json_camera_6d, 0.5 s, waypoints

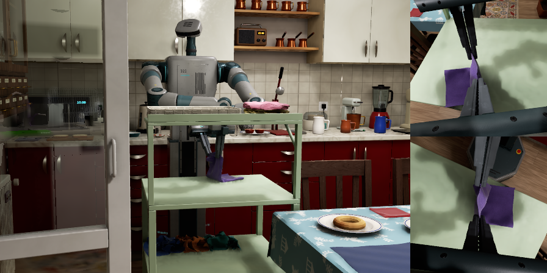R 67 96 2308, -10 96 26, 89 -3 45, 3. L 18 84 2387, 28 81 -51, -89 3 -45, 2. Base. Camera 1301, 1 -99 -12
{"right": {"position": [0.067, 0.096, 2.308], "rotation": [-0.439, -0.278, 0.854, 0.893, -0.032, 0.449], "gripper": 0.003}, "left": {"position": [0.018, 0.084, 2.387], "rotation": [0.349, -0.582, -0.735, -0.893, 0.030, -0.448], "gripper": 0.002}, "base": [0.000, 0.000, 0.000]}

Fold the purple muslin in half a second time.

{"right": {"position": [0.101, 0.106, 2.326], "rotation": [-0.463, -0.276, 0.842, 0.868, 0.053, 0.494], "gripper": 0.001}, "left": {"position": [0.048, 0.094, 2.402], "rotation": [0.423, -0.581, -0.696, -0.872, -0.053, -0.486], "gripper": 0.000}, "base": [0.000, 0.000, 0.000]}
